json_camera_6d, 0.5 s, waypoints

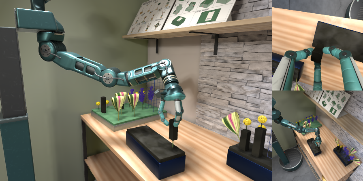R 153 131 759, 3 100 0, -20 0 98, 27, tips 0 -21 152, 22 12 152, -17 10 152. Base. Camera 489, 1 -98 -21
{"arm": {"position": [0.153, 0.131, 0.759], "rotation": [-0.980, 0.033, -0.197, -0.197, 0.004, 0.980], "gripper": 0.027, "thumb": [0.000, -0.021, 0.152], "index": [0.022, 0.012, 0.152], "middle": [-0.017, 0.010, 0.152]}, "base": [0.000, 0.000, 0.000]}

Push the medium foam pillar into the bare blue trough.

{"arm": {"position": [0.153, 0.165, 0.766], "rotation": [-0.980, 0.034, -0.197, -0.197, 0.004, 0.980], "gripper": 0.012, "thumb": [0.000, -0.010, 0.148], "index": [0.008, 0.001, 0.145], "middle": [-0.005, 0.005, 0.147]}, "base": [0.000, 0.000, 0.000]}
